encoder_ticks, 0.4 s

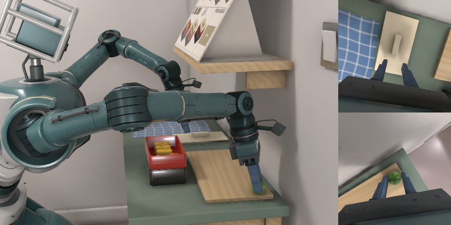R joints 119 45 -123 82 -81 73 54, 574 -329 835, 23 -9 -97, -38 -92 0, 36. L joints 130 34 -127 105 -74 64 57, 494 162 850, 25 -1 -97, -5 -100 0, 39. Torso joints 198. Base. Camera 193 -1305 1281, 16 96 -24, 99 -17 -2
3397,2566,648,2981,1131,2876,2667,36,3524,2440,603,3238,1211,2775,2697,39,198,0,0,2048

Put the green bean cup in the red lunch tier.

3404,2566,651,2982,1133,2884,2666,33,3524,2440,603,3238,1211,2775,2698,39,198,0,0,2048
